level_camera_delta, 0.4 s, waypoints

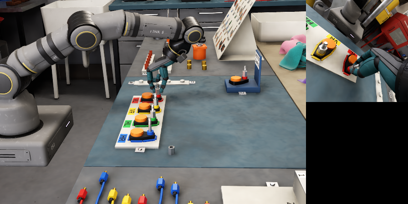R -2 426 1195, 0 100 0, -95 0 30, 2, tips 13 28 104, 14 49 105, 6 37 57. Base. Camera 469, -1 37 93, 100 4 0

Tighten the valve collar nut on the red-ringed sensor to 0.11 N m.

R500501500500599500498t501516494i502484494m500500497 B499500500
